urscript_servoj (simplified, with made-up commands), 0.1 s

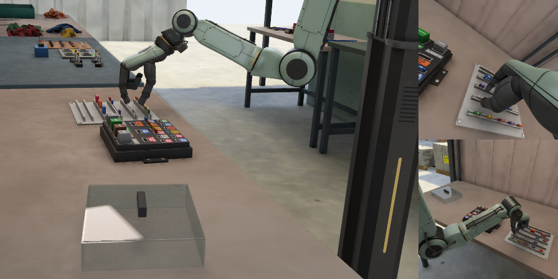R joints 15 4 108 15 -73 -22, 603 -63 912, 8 1 -100, 99 13 9, 10, tips 19 36 149, 21 77 150, 8 52 89, -13 49 80. Torso joints 725. Base. Camera 414 1462 1269, -2 -96 -29, -100 1 6
servoj([0.2561, 0.0729, 1.8842, 0.2660, -1.2737, -0.3762])
rq_move(234)
set_thumb([0.019, 0.036, 0.149])
set_index([0.021, 0.077, 0.150])
set_middle([0.008, 0.052, 0.089])
set_ring([-0.013, 0.049, 0.080])
set_torso([0.725])
set_base([0.000, 0.000, 0.0000])

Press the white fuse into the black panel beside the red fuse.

servoj([0.2535, 0.0704, 1.8796, 0.2647, -1.2663, -0.3758])
rq_move(235)
set_thumb([0.019, 0.038, 0.149])
set_index([0.020, 0.076, 0.150])
set_middle([0.007, 0.052, 0.090])
set_base([0.000, 0.000, -0.0001])
